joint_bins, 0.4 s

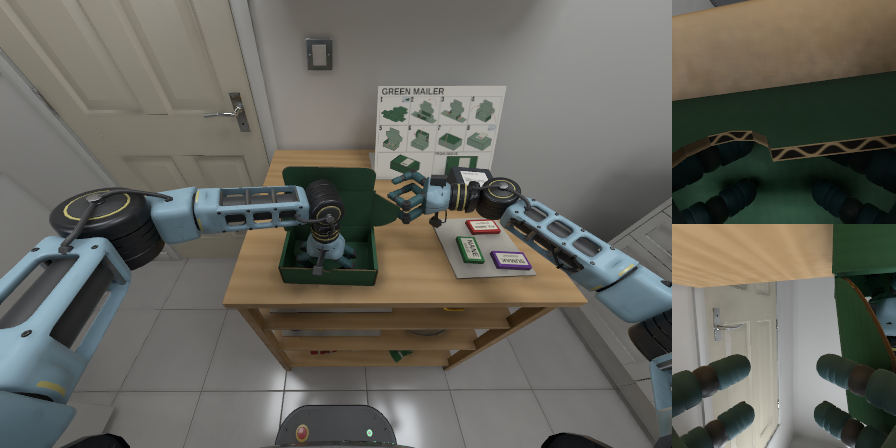R joints 49 57 -53 94 -40 44 16, 558 -129 149, 32 92 -21, -94 33 0, 39, tips 19 -28 112, 19 27 112, -19 28 112, -19 -28 112. L joints 86 20 -98 93 -94 81 154, 448 20 -2, 0 0 -100, 18 98 0, 36, tips 19 27 111, 19 -26 111, -19 -26 111, -19 27 111. Torso joints 663. Base. Head 0 47. Camera 131 -2 503, 68 0 -73, 0 -100 0

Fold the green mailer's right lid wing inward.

125 130 127 141 129 132 127 91 128 128 128 128 128 128 128 128 128 128 128 128 128 128 128 128 128 128 128 98 128 129 128 128 128 128 128 128 128 128 128 128 128 128 128 128 128 128
